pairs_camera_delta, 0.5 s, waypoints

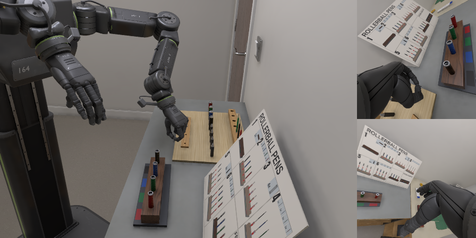R -193 -19 603, -2 89 46, 81 29 -51, 81, tips 13 -10 103, 18 89 104, 3 90 105, -11 90 102, -24 88 86. L -13 71 997, -2 88 47, -73 -34 59, 0, tips 15 -31 90, 16 -45 92, 6 -38 54, -8 -35 48, -18 -34 44. Base. Camera 616, 2 -89 -46

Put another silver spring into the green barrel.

R: position x=+0 y=+0 z=+0 rotation rx=+0.1 ry=+0.1 rz=-0.1 | L: position x=-39 y=+39 z=-138 rotation rx=-0.1 ry=-0.8 rz=-0.7 grip=+1 thumb thumb_x=+1 thumb_y=-4 thumb_z=-2 index index_x=+1 index_y=+4 index_z=-2 middle middle_x=+0 middle_y=+0 middle_z=+0 ring ring_x=+0 ring_y=+0 ring_z=+0 little little_x=+0 little_y=+0 little_z=+0 | base forward=+0 left=+0 turn_left=+0.0
